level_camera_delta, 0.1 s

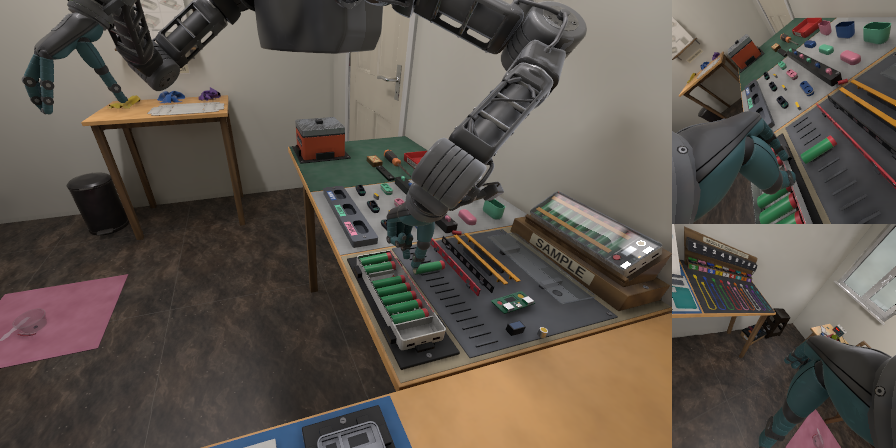R -456 118 611, 0 100 0, -69 0 -73, 96, tips 15 -12 123, 21 106 124, 4 106 125, -13 107 122. L 141 377 481, 3 99 -12, 27 -12 -96, 9, tips 15 -30 124, 15 -64 125, 6 -44 73, -10 -40 66. Base. Camera 431, 0 53 85, 100 0 0

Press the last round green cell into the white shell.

R500501500 L531502515508500502501t500501500i499499500m500500501r500500500 B500500500
